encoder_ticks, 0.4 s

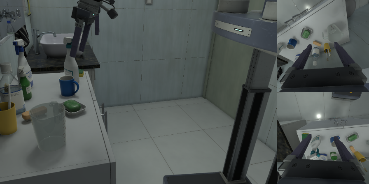R joints 19 111 152 0 -90 -19, 679 -382 1159, 0 0 -100, 0 100 0, 80. L joints -6 80 122 0 -73 -6, 720 103 1170, 29 -3 -96, 19 98 2, 80. Torso joints 908. Camera 613 869 1350, -12 -91 -40, -99 12 3
2260,111,152,2048,1024,1836,80,1985,80,122,2051,1220,1982,80,908

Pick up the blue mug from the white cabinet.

2281,105,145,2048,1024,1815,80,1895,78,119,2053,1335,2001,80,908
